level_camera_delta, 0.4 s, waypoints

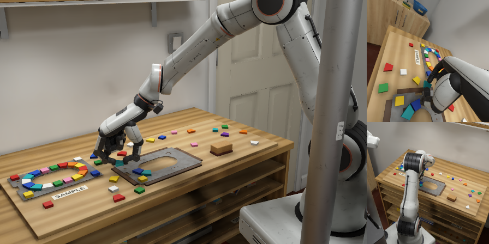R -199 504 1044, -1 100 0, -99 -1 -11, 7, tips 25 47 154, 25 87 156, 9 64 89, -14 61 80, -31 60 72. Base. Camera 550, 0 33 94, 100 1 0

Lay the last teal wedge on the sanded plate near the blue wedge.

R535511553501527500493t501506498i501494498m500499500r500500500l501500500 B500500500
